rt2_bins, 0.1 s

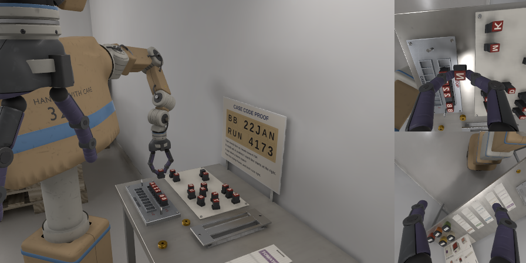R 338 -371 481, 0 0 -100, 0 100 0, 126, tips 0 -74 146, 0 74 147. L 113 452 87, 0 1 -100, 76 65 1, 16, tips 0 17 146, 0 -16 146. Base. Camera 580 -618 630, -26 92 -30, 96 28 0

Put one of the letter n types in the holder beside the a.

0 128 128 128 128 128 128 0 128 128 128 128 128 128 120 122 125 128 128 129 251 128 128 128 128 128 128 128 128 128
